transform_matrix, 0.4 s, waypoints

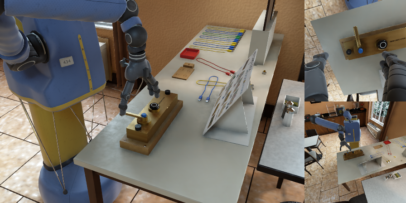R 662 -66 195, 0 1 -100, 0 100 1, 152, tips 0 -89 177, 15 87 179, -15 87 179. Base. Camera 1390 -781 816, -58 63 -52, 74 67 -1
matrix: -1.000 -0.001 -0.004 0.662 -0.001 1.000 0.009 -0.066 0.004 0.009 -1.000 0.195; gripper: 0.152; thumb: 0.000 -0.089 0.177; index: 0.015 0.087 0.179; middle: -0.015 0.087 0.179
base: 0.000 0.000 0.000

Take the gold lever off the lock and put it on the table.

matrix: -1.000 0.000 -0.003 0.662 0.000 1.000 -0.003 -0.051 0.003 -0.003 -1.000 0.142; gripper: 0.120; thumb: 0.000 -0.073 0.176; index: 0.015 0.067 0.178; middle: -0.015 0.067 0.178
